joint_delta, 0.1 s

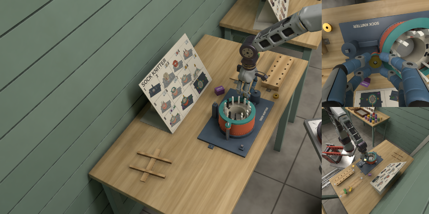R joints 33 10 122 0 47 -81, 664 -228 146, 0 0 -100, 67 74 0, 16, tips 18 -16 147, 18 16 147, -18 16 147, -18 -16 147. Torso joints 312. Camera 1029 940 1335, 2 -69 -72, -99 8 -10

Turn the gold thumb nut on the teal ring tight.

R501500500502501198501t501499500i500501500m500500501r500500501
